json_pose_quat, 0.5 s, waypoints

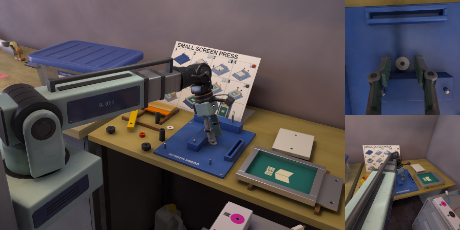R 580 -272 46, 0 -37 -93, -100 0 0, 40. Base. Camera -402 -645 644, 78 44 -45, 51 -86 4
{"arm": {"position": [0.580, -0.272, 0.046], "rotation": [0.136, 0.695, -0.694, 0.133], "gripper": 0.040}, "base": [0.000, 0.000, 0.000]}

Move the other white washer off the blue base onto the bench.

{"arm": {"position": [0.580, -0.272, 0.027], "rotation": [0.135, 0.695, -0.694, 0.133]}}
